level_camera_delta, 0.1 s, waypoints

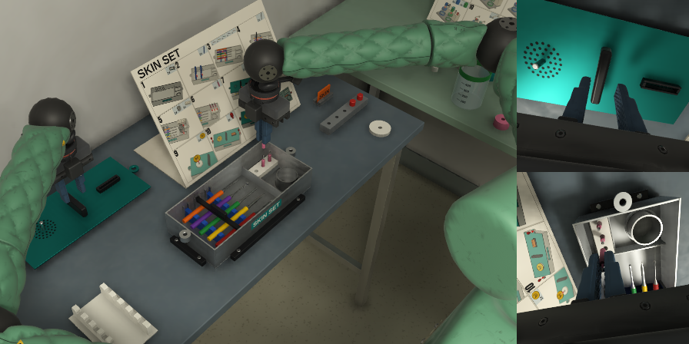R 23 978 1081, 0 100 0, 74 0 -67, 6. L -397 1036 959, 0 100 0, 68 0 74, 32. Camera 1099, 1 71 70, 100 -1 0

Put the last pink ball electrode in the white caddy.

R485520484500500501497 L500499500500500500500
